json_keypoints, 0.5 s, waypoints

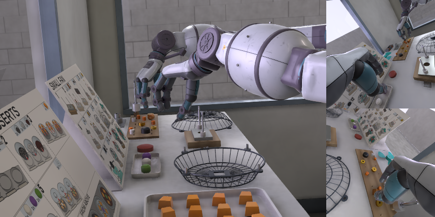R 845 -383 74, 0 0 -100, 64 77 0, 18, tips 21 31 153, 23 85 155, 9 54 93. L 744 97 146, 25 -24 -94, -69 64 -35, 40, tips 22 -28 153, 30 -88 154, 6 -88 154. Base. Camera 707 1263 386, 5 -98 -20, -100 -4 -5
{"right": {"points": [844.9, -383.6, 194.2, 832.7, -398.0, 74.2, 856.8, -368.7, 74.2], "thumb": [21.4, 31.2, 153.5], "index": [22.5, 85.0, 155.1], "middle": [8.6, 54.2, 93.0]}, "left": {"points": [714.3, 125.7, 259.0, 723.8, 116.5, 136.0, 765.1, 77.9, 156.8], "thumb": [21.6, -27.7, 153.3], "index": [29.6, -88.3, 154.4], "middle": [6.1, -88.4, 154.3]}, "base": [0.0, 0.0, 0.000]}

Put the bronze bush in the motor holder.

{"right": {"points": [832.4, -413.2, 188.1, 824.7, -397.7, 67.8, 860.9, -386.9, 73.0], "thumb": [21.6, 31.1, 153.5], "index": [22.4, 84.9, 155.0], "middle": [8.6, 54.3, 92.9]}, "left": {"points": [713.7, 125.6, 259.5, 723.5, 116.2, 136.6, 764.4, 78.1, 157.2], "thumb": [21.8, -27.7, 153.3], "index": [29.6, -87.6, 154.0], "middle": [6.1, -87.6, 154.5]}, "base": [-0.1, 0.0, 0.000]}
